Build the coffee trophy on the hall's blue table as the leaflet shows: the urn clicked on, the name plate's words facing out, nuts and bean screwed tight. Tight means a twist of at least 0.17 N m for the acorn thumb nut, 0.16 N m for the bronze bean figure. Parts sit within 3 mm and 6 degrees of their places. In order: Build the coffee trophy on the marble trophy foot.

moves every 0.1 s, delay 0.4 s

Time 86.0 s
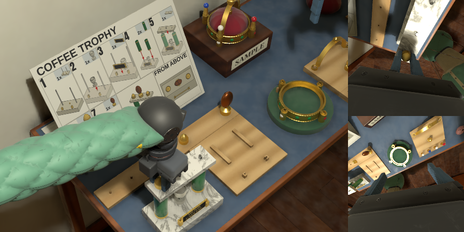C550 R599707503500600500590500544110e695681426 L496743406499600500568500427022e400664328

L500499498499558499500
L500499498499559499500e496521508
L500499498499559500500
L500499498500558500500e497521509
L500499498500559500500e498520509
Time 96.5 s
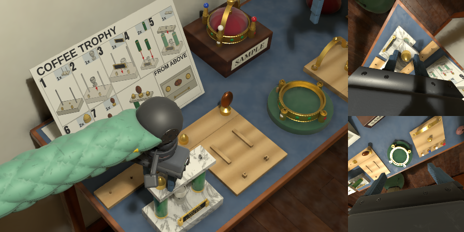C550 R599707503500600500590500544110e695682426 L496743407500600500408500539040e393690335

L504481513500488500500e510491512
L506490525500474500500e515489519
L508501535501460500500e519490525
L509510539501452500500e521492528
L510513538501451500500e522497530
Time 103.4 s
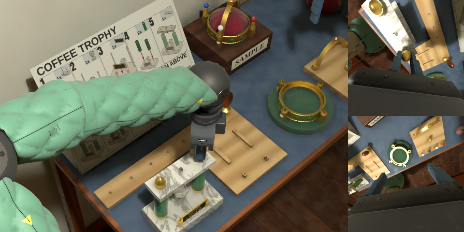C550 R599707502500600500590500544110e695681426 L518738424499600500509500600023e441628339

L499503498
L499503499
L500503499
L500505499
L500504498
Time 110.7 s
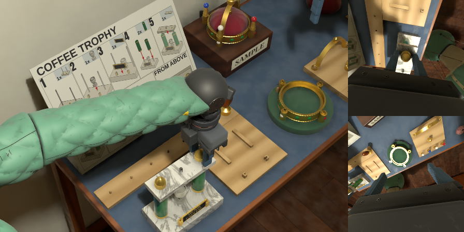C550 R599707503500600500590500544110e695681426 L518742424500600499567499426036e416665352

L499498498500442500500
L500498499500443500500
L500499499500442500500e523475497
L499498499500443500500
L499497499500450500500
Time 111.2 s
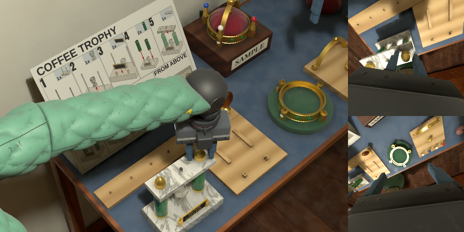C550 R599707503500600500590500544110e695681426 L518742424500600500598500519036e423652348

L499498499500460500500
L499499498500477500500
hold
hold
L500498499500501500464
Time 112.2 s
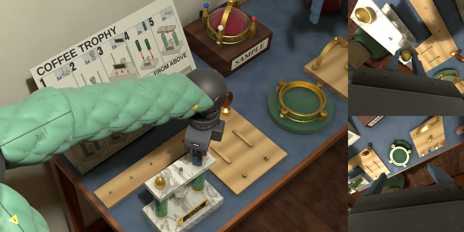C550 R599707503500600500590500544110e695681426 L518742424500600500528500596023e435634343

L500499499500533500500e488520512
L500499499500546500500
L500499499500554500500
L500499499500558500500
L500499499500559500500e482534515
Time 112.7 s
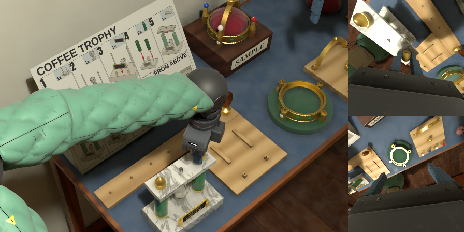C550 R599707503500600500590500544110e695682426 L518742424500600500549500587022e433638344

L500499499500559499500
L500499499500558499500e486532514
L500499499500560500500
L500499499500560500500
L500499499499559500500e490531512
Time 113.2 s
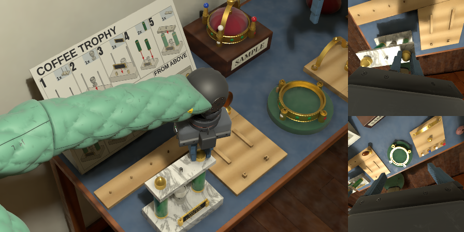C550 R599707503500600500590500544110e695681426 L518742424500600500600500507022e423652348

L500499499499558500500
L500499499500559499500e493528511
L500499499500559499500
L500499499500559499500
L500499499499558500500e495527511
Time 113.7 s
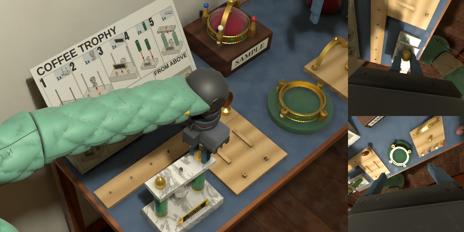C550 R599707503500600500590500544110e695682426 L518742424499600500556500417022e416666352

L500499499499558500500
L500499499499558500500e497522509
L500499499500559500500
L500499498500558500500
L500499498499558500500e499522509
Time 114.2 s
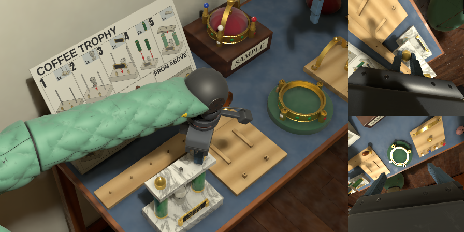C550 R599707503500600500590500544110e695681426 L518742424500600500457500410022e413677355

L500499499499556500500
L500499499500551500500
L500499499500541500500e500517507
L500499499500523500500
hold
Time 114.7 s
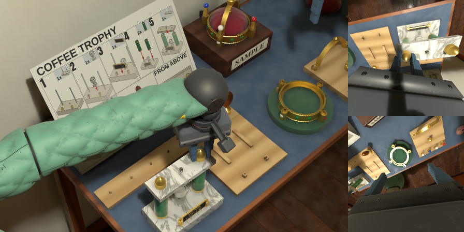C550 R599707503500600500590500544110e695682426 L518742424500600500401500490022e411687358

hold
L500499498500500500514
hold
hold
L500499499
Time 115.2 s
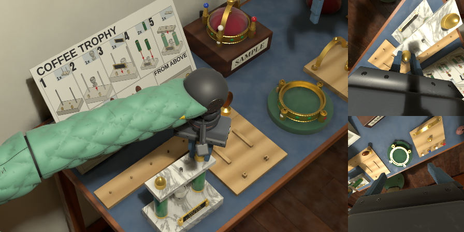C550 R599707503500600500590500544110e695681426 L518742424500600500404500528022e410690359

hold
L500499499500490500500
L499498498500475500500
L499498498500460500500e504490500
L500498499501449500500
L500498499501443500500e505485499
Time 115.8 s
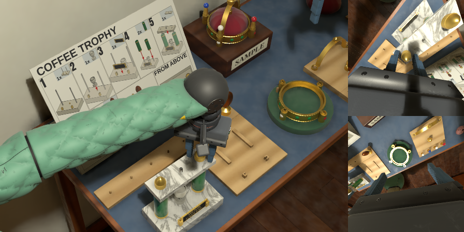C550 R599707503500600500590500544110e695681426 L518742424500600500404500528036e410690359

L500498499500443499500
L499499498500441499500e505484498
L499499499500441500500
L499498498500441500500e507480497
L500498499500442500500
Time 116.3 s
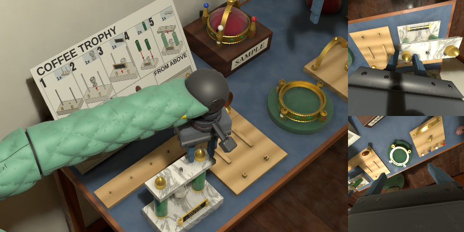C550 R599707503500600500590500544110e695682426 L518742424500600500409500459036e411684357

L500498499501441500500
L500499499501443500500e508483498
L499499498500442500500
L499498498500442500500e510480498
L500498499500442500500
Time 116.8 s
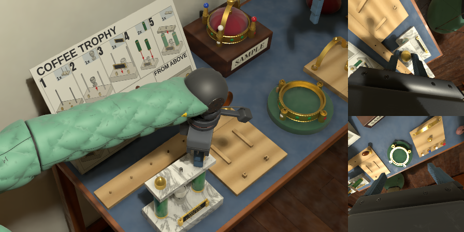C550 R599707503500600500590500544110e695681426 L518742424500600499501499400036e414672354

L500498499501443500500e513478498
L500499498501442500500
L499498498501442500500e515476496
L499498499500441500500
L500498499500443500500e519476497
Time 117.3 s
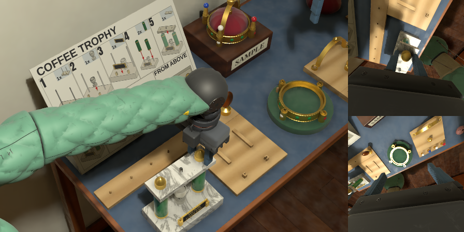C550 R599707503500600500590500544110e695681426 L518742424500600499580500441036e418662351

L500498499500442500500
L500498499500442500500
L499498499500447500500e522476498
L499499498501454500500
L499498498501468500500
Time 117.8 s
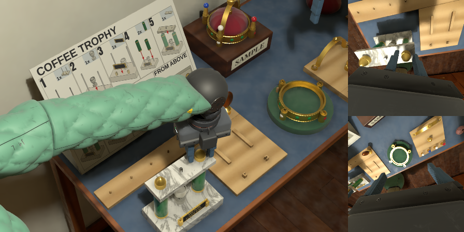C550 R599707503500600500590500544110e695681426 L518743424500600500592500540036e425648347

L500498498500486500500
hold
L499499499500500500464
hold
hold
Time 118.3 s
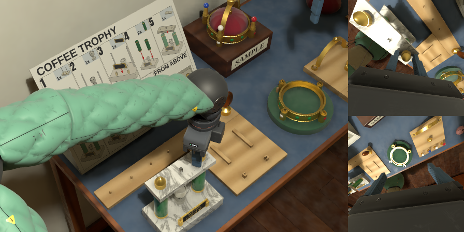C550 R599707502500600500590500544110e695681426 L518742424500600500528500596036e435635343

hold
hold
L500498499500510500500
L500498499500525500500
L500498499500540500500
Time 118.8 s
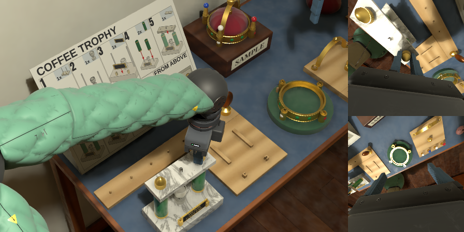C550 R599707503500600500590500544110e695681426 L518742424500600500528500596022e435635343

L500498499500551500500e481531515
L500498499500557500500
L500498499500558500500
L500498499500558500500e484534514
L500498499500559500500
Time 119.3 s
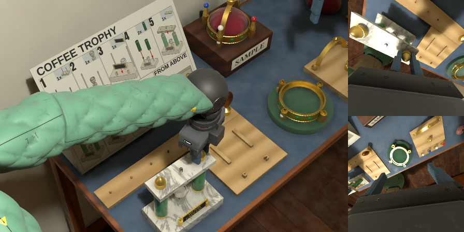C550 R599707503500600500590500544110e695681426 L518742424500600500563500577022e431640345

L500498499499559500500e487531513
L500499499499558500500
L500499499499558500500e490529513
L500499499500558499500
L500499498500558499500e493528511
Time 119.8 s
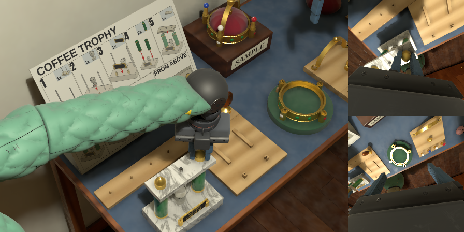C550 R599707503500600500590500544110e695682426 L518742424500600500597500475022e420658350

L500499498499558500500
L500499498499559500500
L500499499499558500500e495527511
L500499499499557499500
L500499499499557499500e497523509
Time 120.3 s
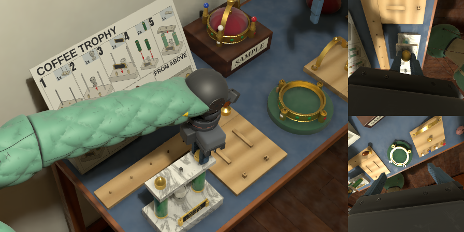C550 R599707503500600500590500544110e695681426 L518742424499600500527500404022e415670353

L500499498499559500500
L500499498500559500500
L500499499500559500500e499523509
L500499499500559500500
L500499499500554500500
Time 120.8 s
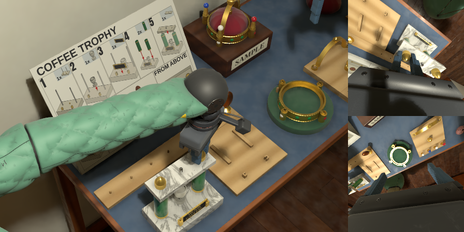C550 R599707503500600500590500544110e695681426 L518742424500600500432500427022e412681356

L500499499500546500500e502516508
L500499498500532500500
L500499498500515500500
hold
hold
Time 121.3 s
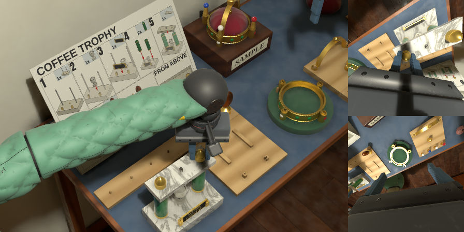C550 R599707503500600500590500544110e695682426 L518743424500600500401500515022e410690359

hold
L500499499500500500514
hold
hold
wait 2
L500498498500490500500
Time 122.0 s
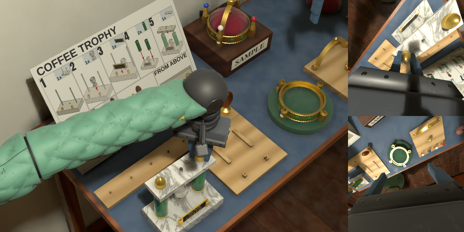C550 R599707503500600500590500544110e695682426 L518743424500600500404500528030e410691359

L500498498500475500500
L500498498500460500500e504491501
L499498499500449500500
L499498499500443500500e505485499
L500499499500442500500
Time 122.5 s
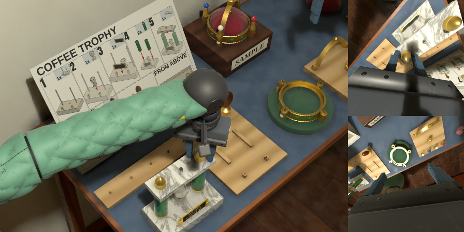C550 R599707503500600500590500544110e695682426 L518743424500600500401500513036e410690359

L500498499500441500500e505483498
L499498499501441500500
L499498498501443500500e506483498
L500499498500442500500
L500498499500442500500e508483499
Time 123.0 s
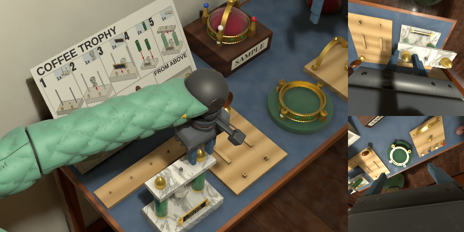C550 R599707503500600500590500544110e695682426 L518743424500600499434499425036e412681357

L499499499501443500500
L499498499501443500500e508481497
L500498498501442500500
L500498498500441500500e511478497
L500499498500442500500
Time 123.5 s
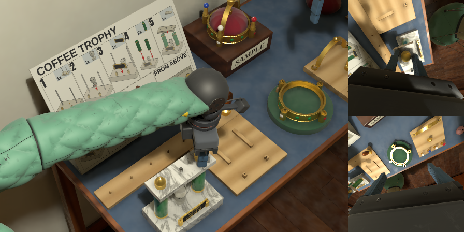C550 R599707503500600500590500544110e695682426 L518743424500600500531500405036e415670354

L500498499501443500500e513479497
L499498499501443500500
L499498499500442500500e516476497
L499498499500442500500
L500498499501442500500
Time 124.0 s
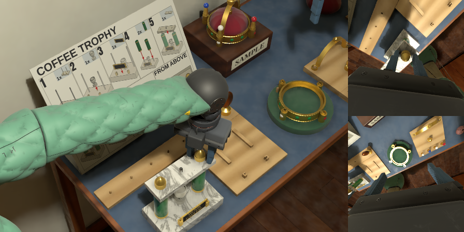C550 R599707503500600500590500544110e695682426 L518743424500600500598500478036e420658350

L500499498501442500500e521475497
L499498499500447500500
L500498499500454500500
L499499499500469500500
L499499498500486500500
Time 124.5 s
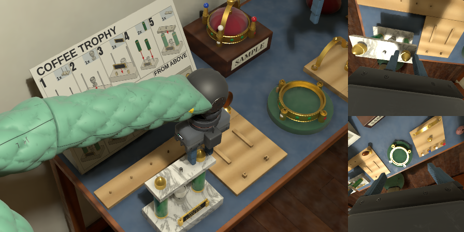C550 R599707503500600500590500544110e695681426 L518743424500600500575500566036e426647347

hold
L500499499500500500464
L500498499
hold
hold
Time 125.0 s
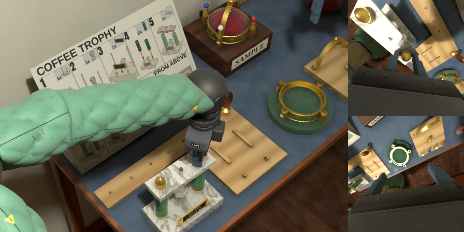C550 R599707503500600500590500544110e695681426 L518743424500600500528500596036e434637344

hold
L500498499501509500500e499507506
L500498499501524500500
L500498499500539500500
L500498499500549499500e481530514
L500498499500554499500
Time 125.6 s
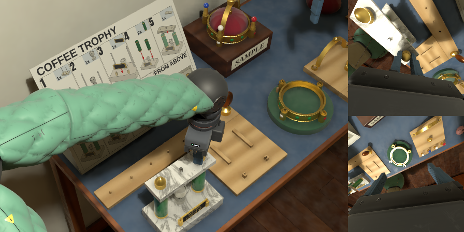C550 R599707503500600500590500544110e695681426 L518743424500600500529500596022e433637344

L500498499500556499500
L500498499500556500500e484533514
L500498499500557500500
L500498499500556499500e488530512
L500498498500556499500
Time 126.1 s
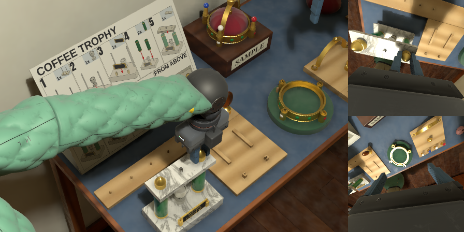C550 R599707503500600500590500544110e695681426 L518743424500600500582500557022e426646347

L500498498500556500500
L500498499500556500500e492529512
L500498499499556500500
L500498499499555500500e494525511
L500498499500556500500
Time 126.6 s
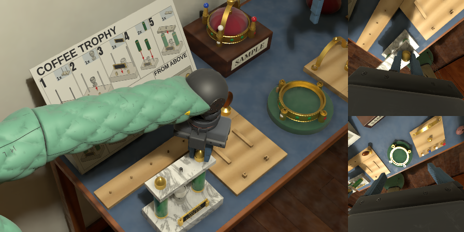C550 R599707503500600500590500544110e695682426 L518743424500600500592500461022e418660351

L500498499500557499500e495525510
L500498499499556500500
L500499499499556500500
L500499499499556500500e497524509
L500498499499556499500
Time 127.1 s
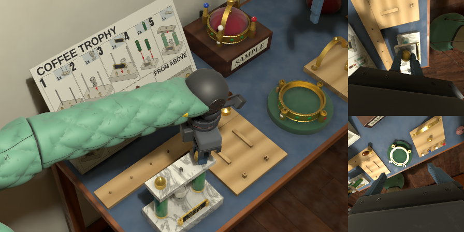C550 R599707503500600500590500544110e695681426 L518743424499600500507500400022e413674355

L500499499499556500500e498521508
L500499499500557500500
L500499499500551500500
L500499499500545500500e501516507
L500498499500536500500
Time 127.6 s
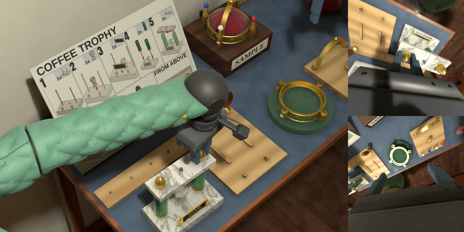C550 R599707503500600500590500544110e695682426 L518743424500600500427500432022e411682357

L500498499500527500500
L500498499500520500500
L500499499500517500500
L500499499500513500500
L500499499500510500500
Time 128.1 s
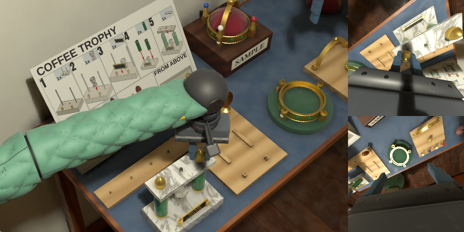C550 R599707503500600500590500544110e695682426 L518743424500600500401500515022e410691359

L500499499500506500500
hold
hold
L500499499500500500518
hold
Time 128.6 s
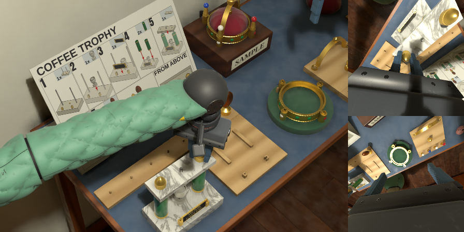C550 R599707503500600500590500544110e695682426 L518743424500600500408500538022e410693359

hold
hold
L500498498
hold
hold
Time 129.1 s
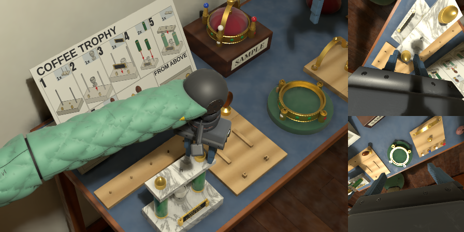C550 R599707503500600500590500544110e695682426 L518743424500600500408500539040e410693360

L499497499
L499490499
L500483500e504493502
L503483507500497500500e509490506
L506487516500491500505
L510496527500475500500
L512502535500458500500
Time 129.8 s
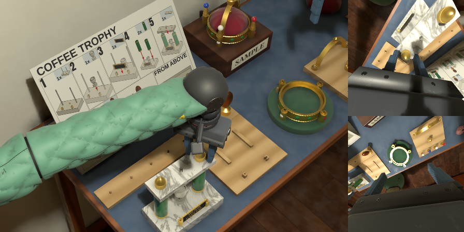C550 R599707503500600500590500544110e695682426 L518740424500600500408500539040e410691359

L512507537500449500500e526495523
L512508536501448500500e526493521
L512509536501447500500e528494522
L512510537501447500500e529496522
L512511537501447500500
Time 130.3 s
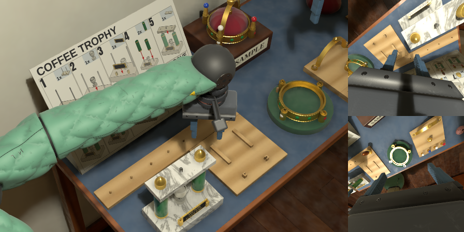C550 R599707503500600500590500544110e695682426 L523738437500600499400500498045e417687365

L512512537501447500500
L513512537501446500500
L512512537501447500500e534501522
L512513537501446500500e536501522
L512513537501446500500e537503522
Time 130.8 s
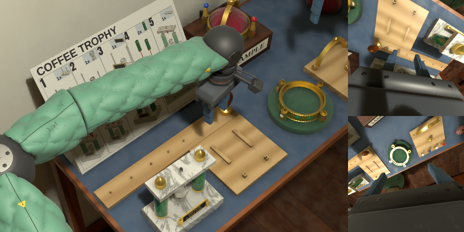C550 R599707503500600500590500544110e695681426 L530745459500600499452499412045e434683377

L512512535501450500500
L511511533501457500500
L508509526501471500500
L506506517501486500500
L503502507501496500500
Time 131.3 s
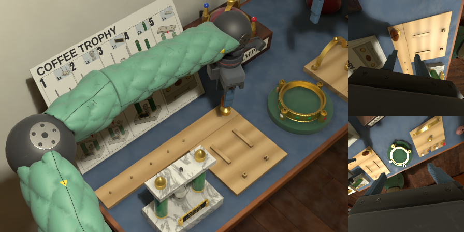C550 R599707503500600500590500544110e695681426 L536751476500600499535499406045e447681384

L501499502
hold
hold
hold
L499506499
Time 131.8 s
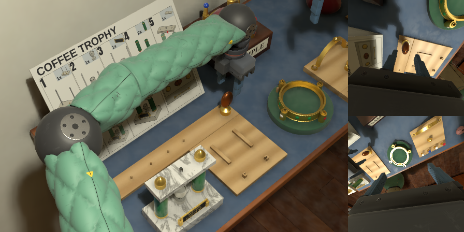C550 R599707503500600500590500544110e695681426 L539755486500600499565499424045e457683390

L499513499
L499518498
L499520498501499500500
L499521498
L500520499
L500515499
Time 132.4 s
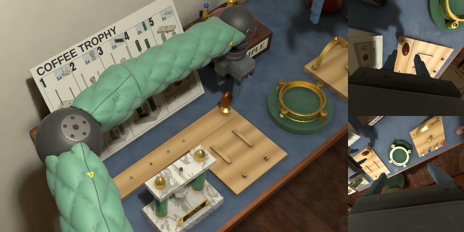C550 R599707503500600500590500544110e695681426 L539758487500600500565499424045e457685390

L500508499
L500503498
hold
hold
L499498499500500500460
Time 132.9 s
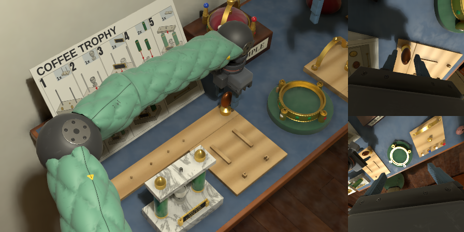C550 R599707503500600500590500544110e695681426 L539769487500600500566500425045e457690392

L499498499500500500460
L500499499500500500460
L500499499500500500463
hold
hold
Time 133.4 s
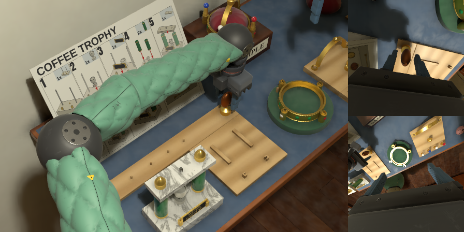C550 R599707503500600500590500544110e695681426 L539769487500600500566500425037e456691392

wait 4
L500490498
L499482497
L497477493
L493476486e496489495
L488471474
L484466464500501500500
